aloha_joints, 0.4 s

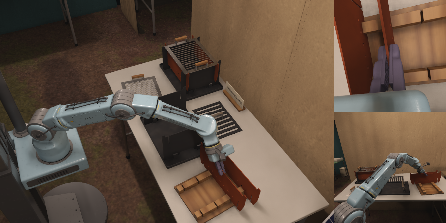R joints 32 61 3 53 -62 58 -117, 658 -479 125, 6 -64 -77, -99 -11 1, 3. Torso joints 473. Base. Camera 161 -1140 1300, 27 65 -72, 91 -40 -2
[0.564, 1.062, 0.049, 0.925, -1.077, 1.008, -2.048, 0.04, 0.473, 0.000, 0.000, 0.000]

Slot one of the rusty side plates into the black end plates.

[0.567, 0.951, 0.101, 0.892, -1.102, 1.163, -2.184, 0.00, 0.473, 0.000, 0.000, 0.000]
